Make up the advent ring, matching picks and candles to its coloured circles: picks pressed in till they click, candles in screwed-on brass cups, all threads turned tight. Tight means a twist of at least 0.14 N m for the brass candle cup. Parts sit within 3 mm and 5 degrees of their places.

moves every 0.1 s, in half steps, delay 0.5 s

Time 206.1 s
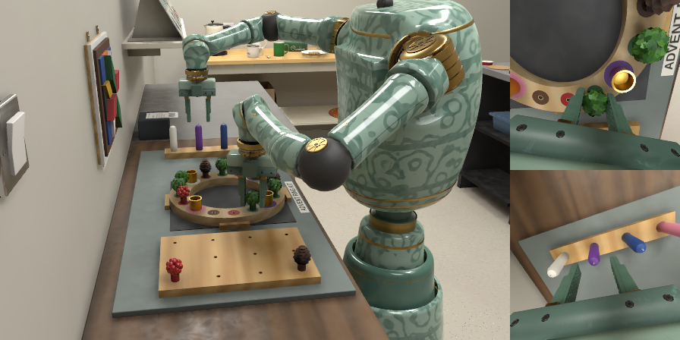C521 R457608636500600500600500508049e515539678 L500628525501600500599499484034e531577459

L502496500500502500514
hold
hold
hold
L500492498
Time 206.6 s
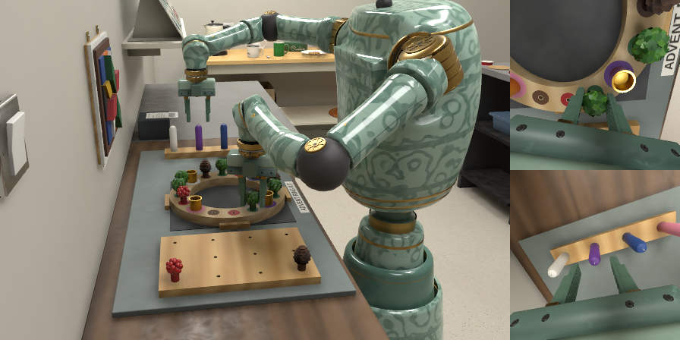C521 R457608636500600500600500508049e515539678 L500628525501600500599499484034e531577459

L500460500
L503426496500498500500
L509414477500496500500e491440474
L518420453500494500500e514444454
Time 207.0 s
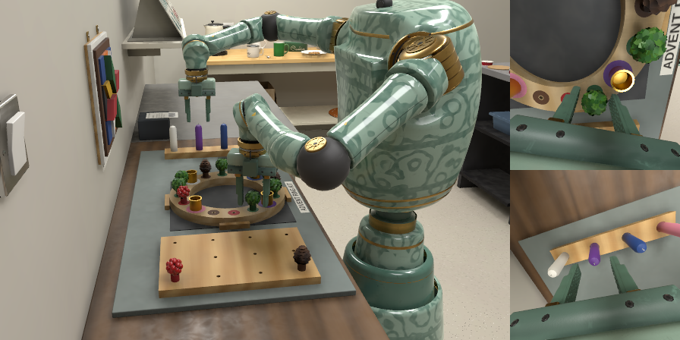C521 R457608636500600500600500508049e515539678 L501627525501600500598500483048e531576459

L530444427500490498500e540456435
L538466408500486498500e565470424
L540484400500484500500
L540496398498484500500
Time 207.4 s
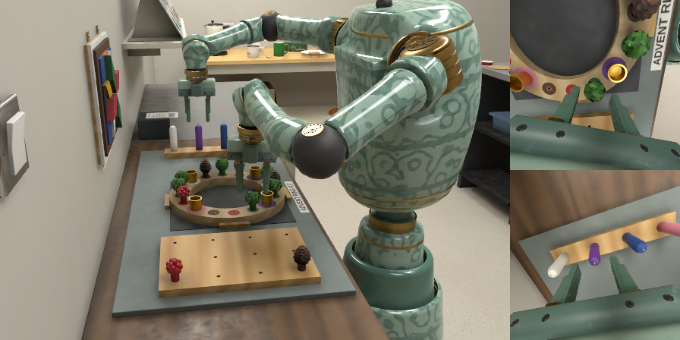C521 R457608636500600500600500508049e515539678 L501617524500600500599500483048e528570458

L540504398498484498500
L540508398500484498500
L540514398500484500500
L540522400498484500500
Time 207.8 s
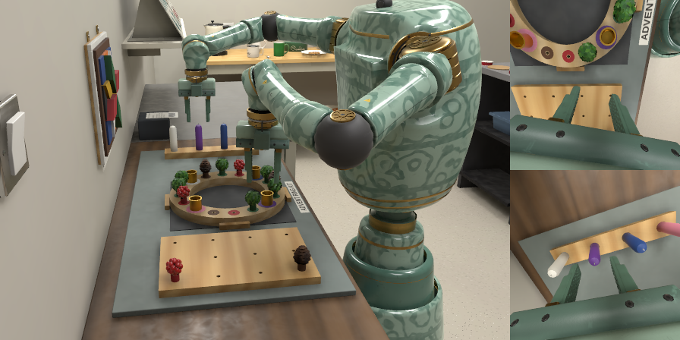C521 R457608636500600500600500508049e515539678 L507606508500600501600500492048e536561445

L538536408498484500500
L532550415498486500500
L524566436500490500500
L515574460500492500500
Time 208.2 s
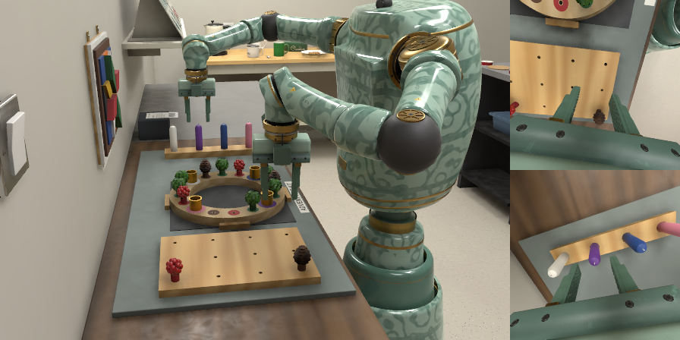C521 R457608636500600500600500508049e515539678 L515607486501600501600499504048e558557430

L508568481
L501552494
L500528500
hold
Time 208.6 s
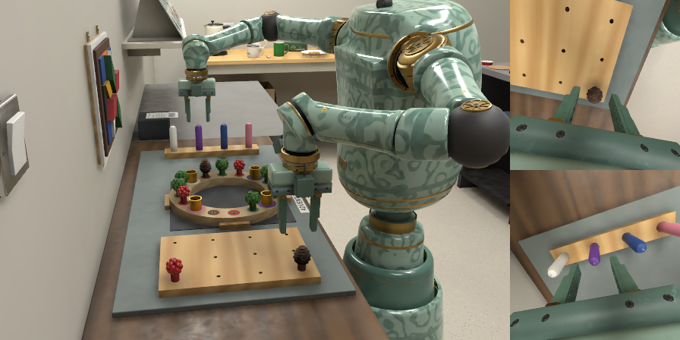C521 R457608636500600500600500508049e515539678 L522616467501600501599499515048e579552424

hold
hold
hold
L502500500500500500460
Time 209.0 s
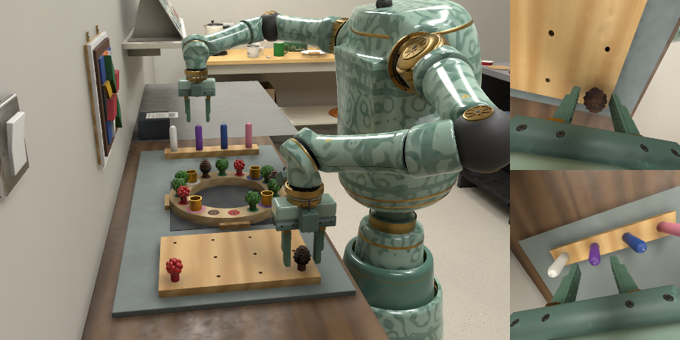C521 R457608636500600500600500508049e515539678 L524629463501600501599499517048e582554424

L502500500500500500460
L502500500500500500469
hold
L500494500
L500466500
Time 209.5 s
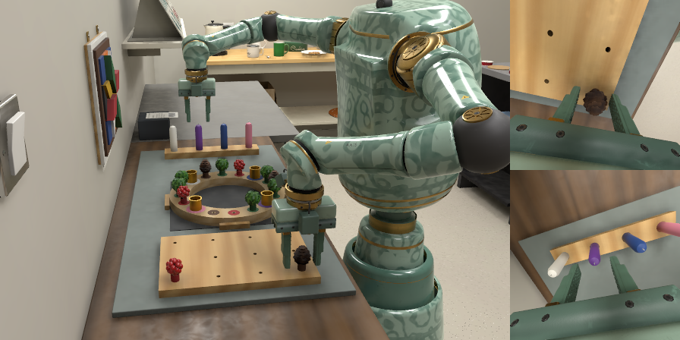C521 R457608636500600500600500508049e515539678 L524630463501600501599499517046e582555424

L497438505
L479436530500496500500
L458450554500494500500
L442470570500492500500
L436486579500488500500
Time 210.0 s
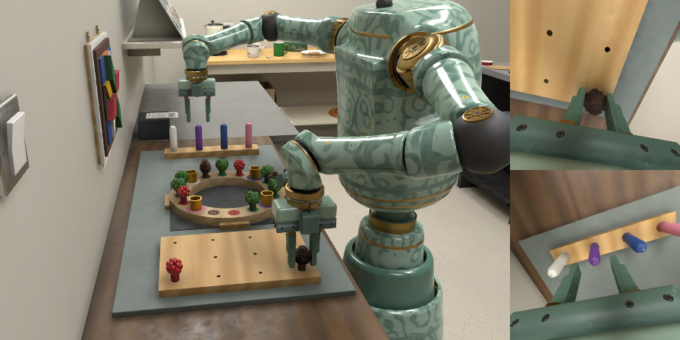C521 R457608636500600500600500508049e515539678 L524629463501600501599499517031e582554424

L436494581500488500500
L436498581500488500500
L436500581500486500500
L436502581500486502500
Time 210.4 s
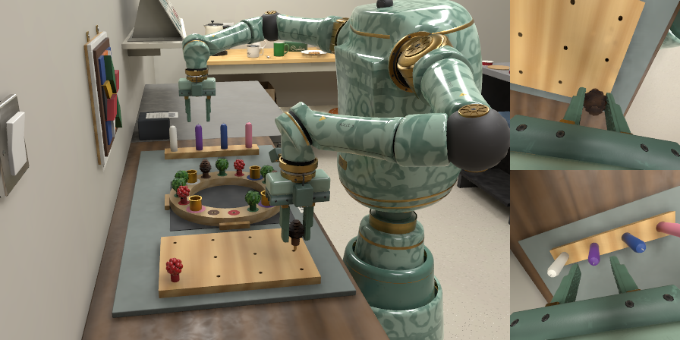C521 R457608636500600500600500508049e515539678 L519617469500600501598500519031e576555425

L436502581502488502500
L438504581502488502500
L436504579500488500500
L436506579500488500500
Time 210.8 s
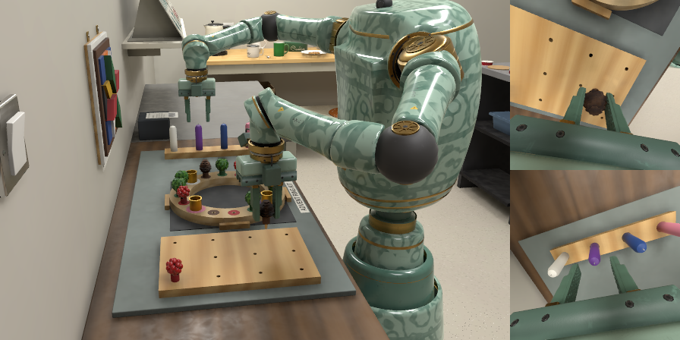C521 R457608636500600500600500508049e515539678 L505615486501600500596499528031e555562433

L442510574502490502500
L450514563502492502500
L470520537
L491526512
